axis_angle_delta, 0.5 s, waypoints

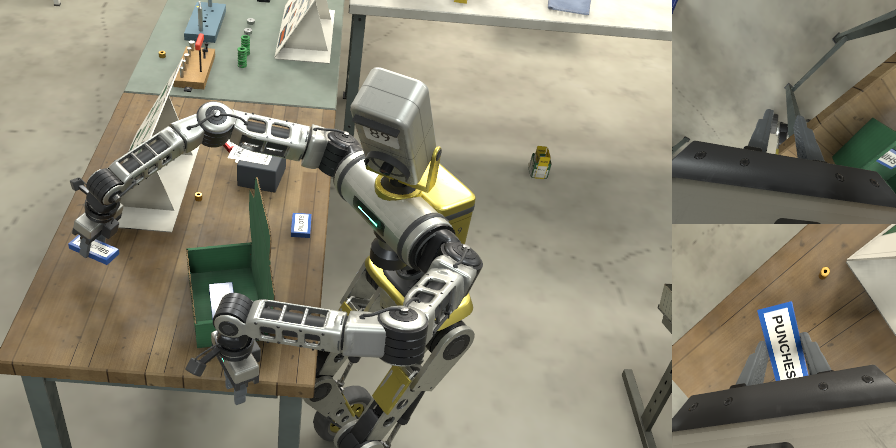R 614 -369 950, 17 -27 -95, -86 -51 -1, 45. L 521 183 984, 0 0 -100, -5 -100 0, 30. Base. Camera 923 1031 2199, -44 -62 -65, -85 53 7

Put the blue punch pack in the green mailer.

right position: -5.5 6.2 1.1; rotation: 0.00 0.01 1.00 34.9; gripper: 4.0
left position: 0.0 0.0 0.0; rotation: 0.73 -0.68 0.05 0.1
base: 0.0 0.0 0.0
